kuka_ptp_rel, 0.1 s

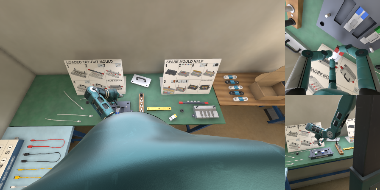R joints -28 21 77 -50 -110 -58, 504 86 104, 30 -17 -94, 19 98 -11, 28, tips 0 -9 143, 26 15 151, -24 14 151. Torso joints 834. Base. Camera 92 -15 860, 45 -11 -89, -24 -97 0

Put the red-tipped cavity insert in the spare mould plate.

PTP_REL {A1 -1.33, A2 1.51, A3 -3.19, A4 -0.39, A5 -0.12, A6 -2.93}
GRIP(12.6)
